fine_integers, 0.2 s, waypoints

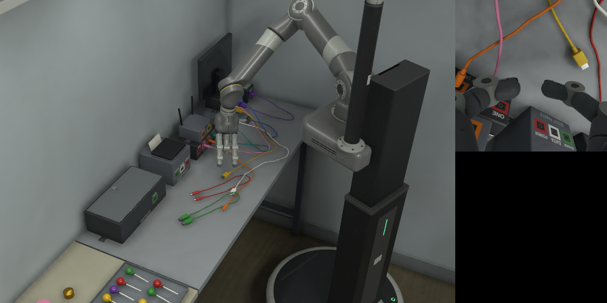R 503 221 80, 5 11 -99, -84 54 2, 24, tips 0 -25 157, 30 124 157, 0 22 160, -30 125 157. Base. Camera -971 1521 1523, 60 -54 -60, -66 -75 1
50326,22137,8010,-14562,26698,1090,2384,0,-2479,15739,3034,12439,15696,0,2235,15987,-3034,12460,15654,0,0,0

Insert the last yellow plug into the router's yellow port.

47235,22685,7859,-18319,24484,1674,2366,0,-2495,15749,3034,12420,15701,0,2247,15979,-3034,12465,15647,6,0,-1
